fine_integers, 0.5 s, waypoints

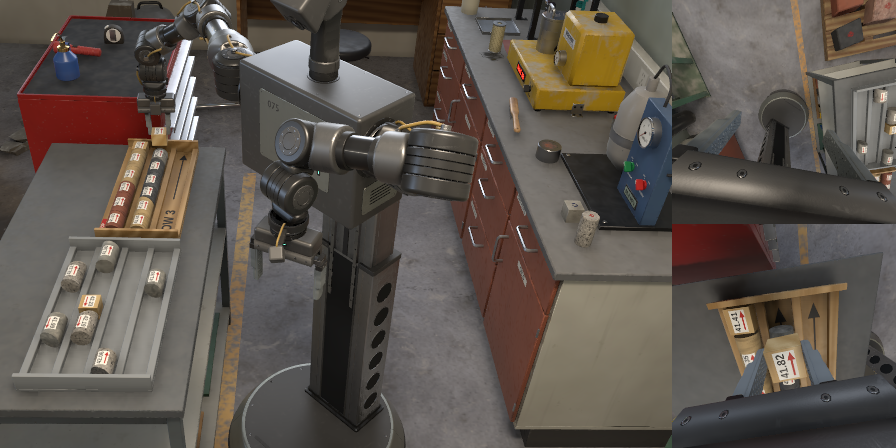R -39 -781 945, 1 1 -100, -77 63 0, 45. L 384 247 1242, 0 0 -100, 34 -94 0, 110. Base. Camera 1066 949 2128, -60 -52 -61, -69 72 5
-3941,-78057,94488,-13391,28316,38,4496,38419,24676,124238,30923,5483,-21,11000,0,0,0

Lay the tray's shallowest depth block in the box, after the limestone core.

-6578,-81381,93288,-12199,28989,1,2926,38525,24641,124165,30929,5483,-16,11000,-2,-1,-7
